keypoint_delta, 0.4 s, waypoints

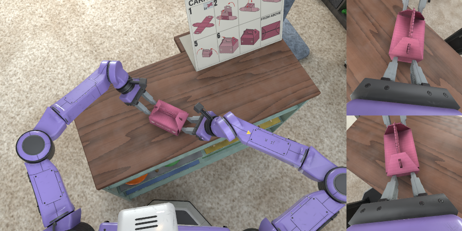R 52 964 338, -58 76 29, 45 0 89, 36. L -97 965 415, 57 77 -29, -45 0 -89, 36. Base. Camera 1018, -1 93 37, 100 1 0

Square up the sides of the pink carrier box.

R492500504 L500500500 B500500500
